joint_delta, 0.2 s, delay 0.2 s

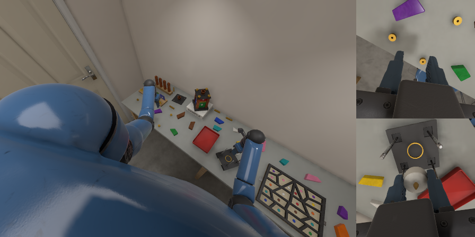R joints -7 12 96 0 -108 140, 501 -163 187, 0 0 -100, -73 69 0, 36. L joints 34 34 61 1 -93 -20, 550 528 184, 5 1 -100, 24 -97 0, 38. Torso joints 831. Base. Camera 92 37 945, 48 28 -83, 51 -86 0

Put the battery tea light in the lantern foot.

R501489406500605498498 B500500500
